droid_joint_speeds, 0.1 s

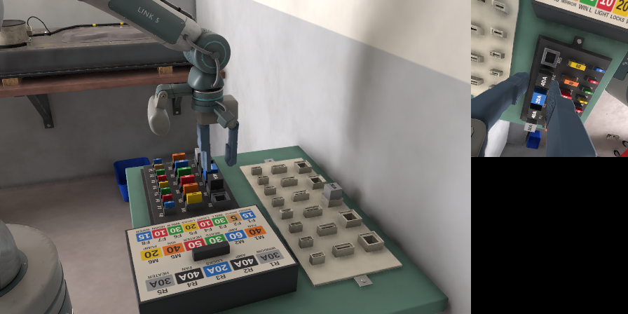R joints -20 15 109 1 56 -81, 481 164 901, 0 1 -100, -98 -18 0, 37. Torso joints 20. Base. Camera 449 -644 1336, 10 88 -46, 99 -11 0

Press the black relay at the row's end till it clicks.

[0.01, 0.13, 0.04, 0.00, -0.17, -0.01, 0.59, 0.000, 0.000, 0.000, 0.00]
